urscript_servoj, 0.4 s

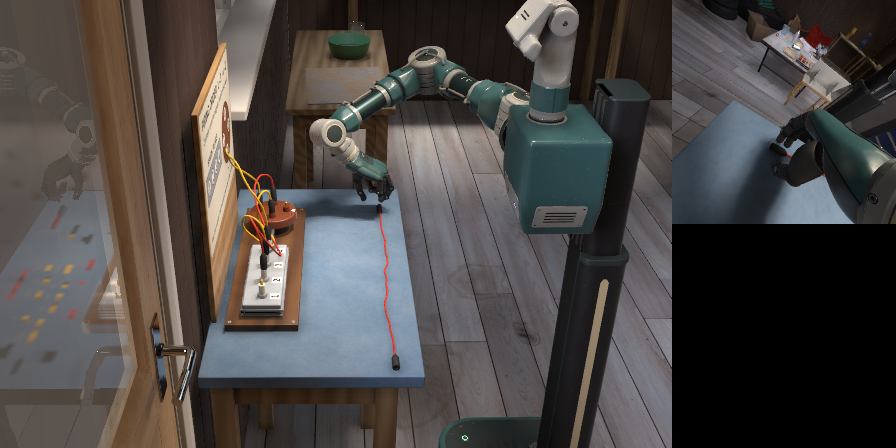R joints 98 63 -115 100 109 -107 -142, 377 -336 44, -4 -10 -99, -100 1 4, 28, tips 15 25 124, 24 68 126, 7 69 126, -10 40 66, -21 39 60. Torso joints 640. Base. Camera 488 1500 1001, -1 -87 -49, -100 1 0
servoj([1.7063, 1.1028, -2.0071, 1.7397, 1.9086, -1.8616, -2.4835])
rq_move(180)
set_thumb([0.015, 0.025, 0.124])
set_index([0.024, 0.068, 0.126])
set_middle([0.007, 0.069, 0.126])
set_ring([-0.010, 0.040, 0.066])
set_little([-0.021, 0.039, 0.060])
set_torso([0.640])
set_base([0.000, 0.000, 0.0000])

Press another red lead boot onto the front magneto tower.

servoj([1.6946, 1.1104, -2.0101, 1.7565, 1.9002, -1.8465, -2.4741])
set_base([0.000, 0.000, 0.0002])
